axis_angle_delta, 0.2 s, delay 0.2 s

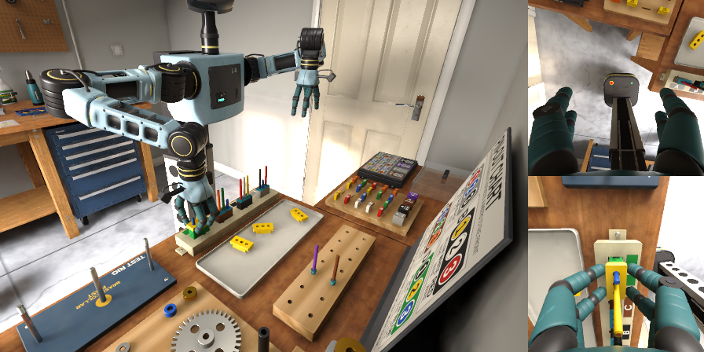R 329 -438 64, -2 2 -100, -99 17 2, 26, tips 19 -21 130, 19 21 131, -19 21 131, -19 -21 130. L 408 68 261, 0 0 -100, 0 -100 0, 112, tips 19 66 131, 19 -66 131, -19 -66 131, -19 66 131. Base. Camera 738 -850 482, -42 78 -46, 88 48 2

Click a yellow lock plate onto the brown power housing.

right position: -0.1 0.0 0.2; rotation: 0.81 -0.42 -0.41 0.1; gripper: 3.7; thumb: 0.0 -0.6 0.1; index: 0.0 0.5 0.0; middle: 0.0 0.6 0.0; ring: 0.0 -0.5 0.0
left position: -0.1 0.0 0.0; rotation: 0.01 -1.00 0.06 0.1
base: 0.0 0.0 0.0
